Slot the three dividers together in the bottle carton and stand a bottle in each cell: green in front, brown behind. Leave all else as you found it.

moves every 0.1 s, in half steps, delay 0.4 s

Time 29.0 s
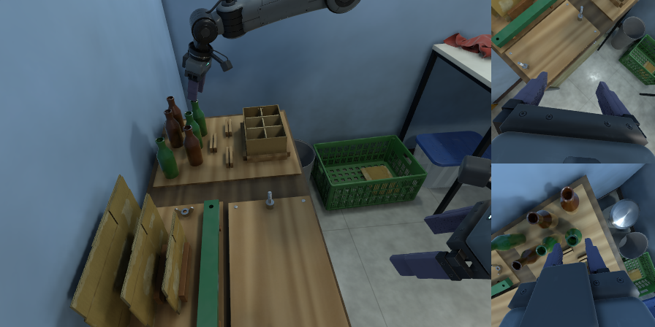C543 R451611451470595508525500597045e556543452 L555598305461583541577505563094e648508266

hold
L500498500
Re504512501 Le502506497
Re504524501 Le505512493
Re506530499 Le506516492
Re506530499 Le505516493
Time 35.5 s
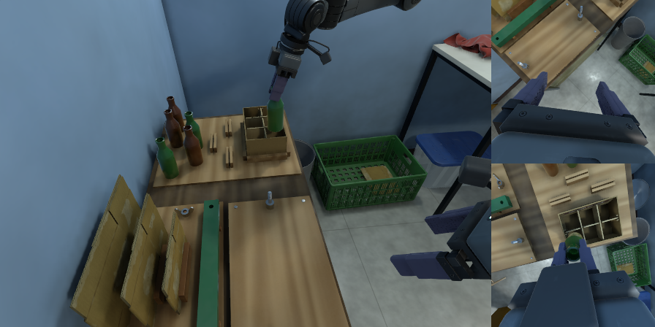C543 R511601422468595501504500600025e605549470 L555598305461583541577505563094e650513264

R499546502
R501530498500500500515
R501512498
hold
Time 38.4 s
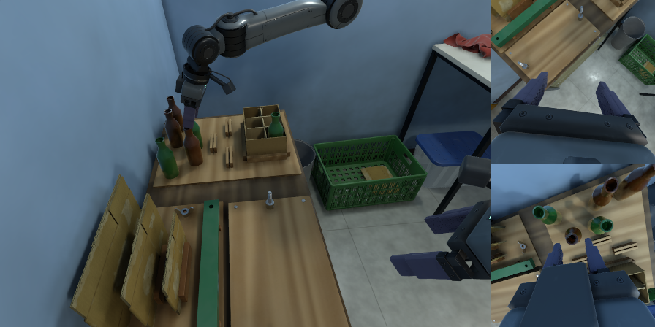C543 R451611414468595502509500600045e553550445 L555598305461583540577505563094e650513264

R493528500
R490536500
R490540500
R492538501
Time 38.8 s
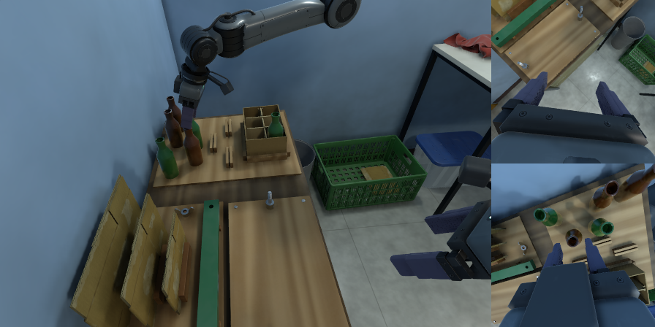C543 R450611414468595502509500600045e552549445 L555598305461583541577505563094e650513264

R493530500502500501460
R496516499502500501460
R499506502500500500460
hold
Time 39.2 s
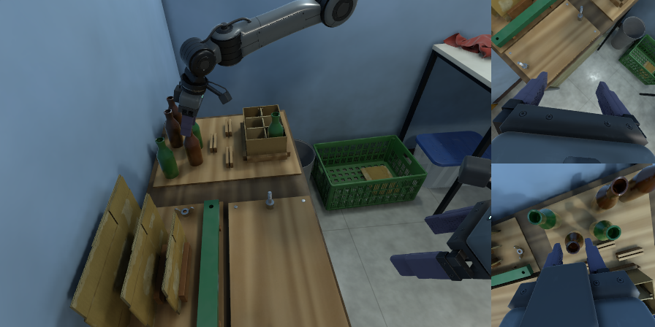C543 R449618414468595502509500600045e549548443 L555598305461583541577505563094e650513264

R500500500500500500463
hold
hold
hold
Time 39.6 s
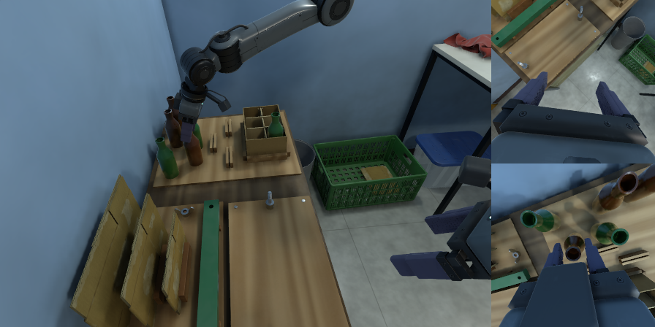C543 R447623414468595503509500600037e547547443 L555598305461583541577505563094e650513264

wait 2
R500480500
R500456500
R504430501
R513414502
R535414505
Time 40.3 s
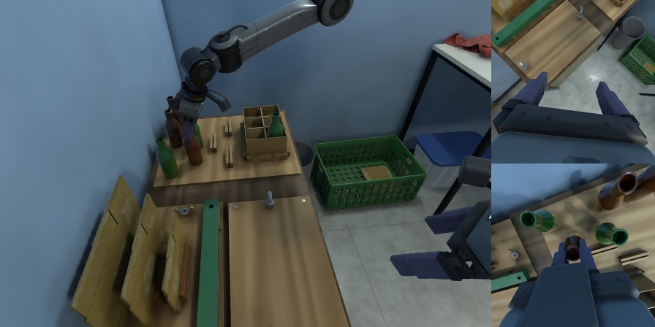C543 R447623414468595503509500600025e547547443 L555598305461583541577505563094e650513264

R558428508
R580454512
R593478514
R599496515500498500500
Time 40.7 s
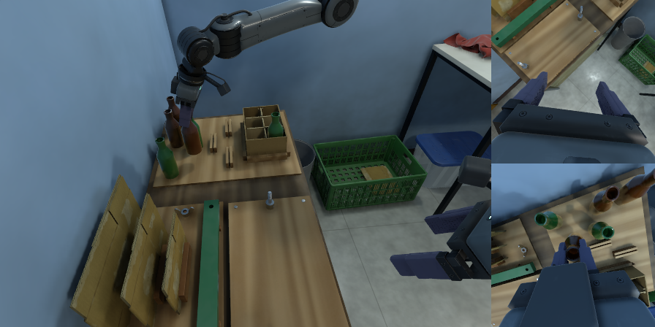C543 R449608414468595503509500600025e551549444 L555598305461583541577505563094e650513264

R599506515
R600508514
R596508513500498497500
R580508512
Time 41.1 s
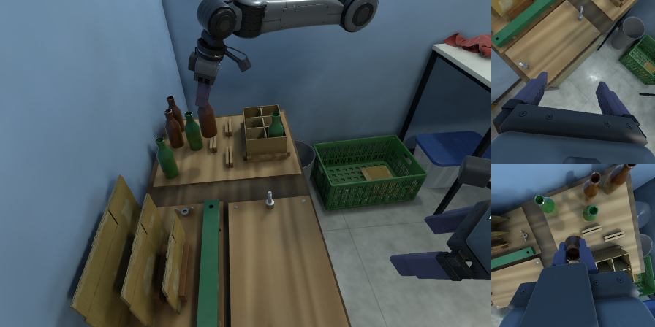C543 R462597416468595503509500600025e566554448 L555598305461583541577505563094e650513264

R562506509
R537502506
R516502501
R506500499
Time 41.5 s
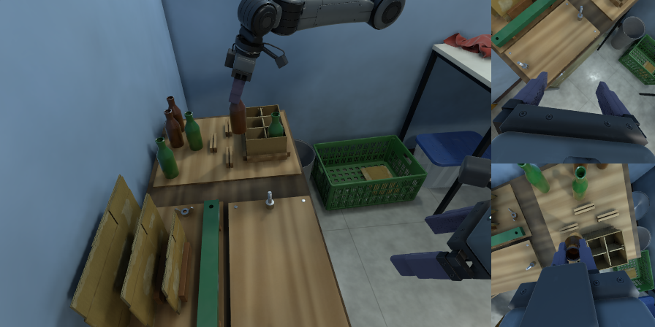C543 R487598420468595502507500600025e586556455 L555598305461583541577505563094e650513264

hold
hold
hold
R498518499
